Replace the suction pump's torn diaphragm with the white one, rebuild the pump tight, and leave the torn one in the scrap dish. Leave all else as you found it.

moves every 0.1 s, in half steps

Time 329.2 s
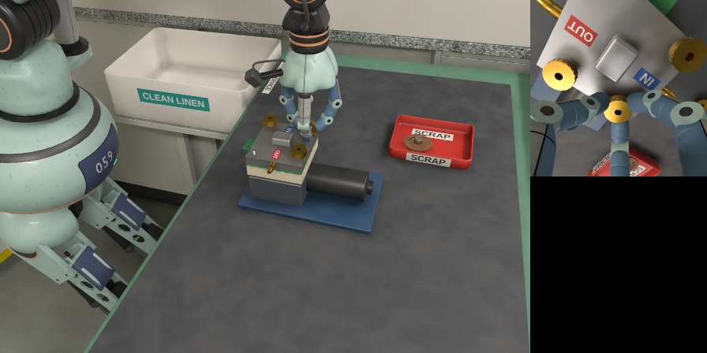C541 R510618417500600500522500597019t500482646i515509646m486510646e444503436

R499498498502604499500i477488486
R499498498502606499500
R498498501500606500500
R498498501500604500500
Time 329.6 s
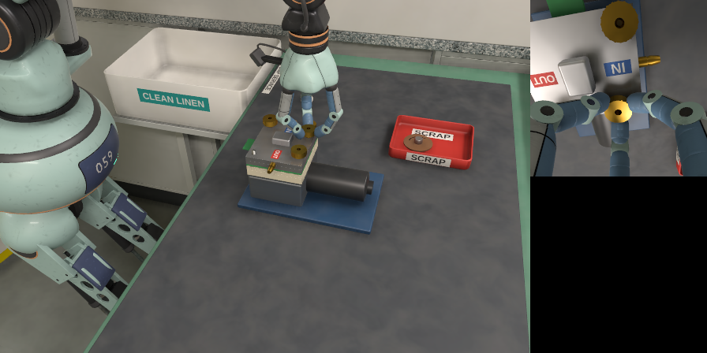C541 R510618417500600500585500552019t500482646i515509646m486510646e443503436

R498498501500606500500
R498498501500606500500
R498498501502604499500
R498498501502604499500
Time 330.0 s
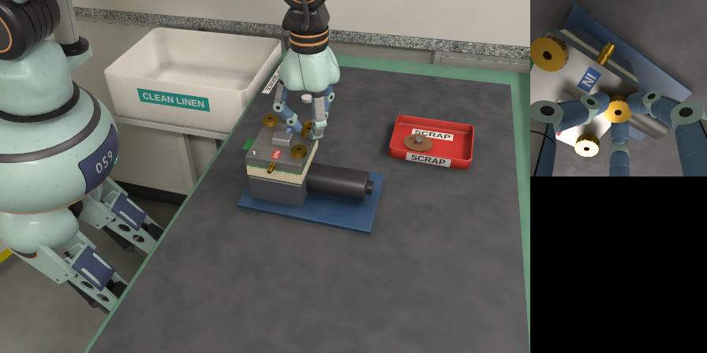C541 R510618417500600500594500466019t500482646i514509646m486510646e443503436

R498498501500604500500
R498498501500606500500
R498498501502604499500
R498498501502604499500
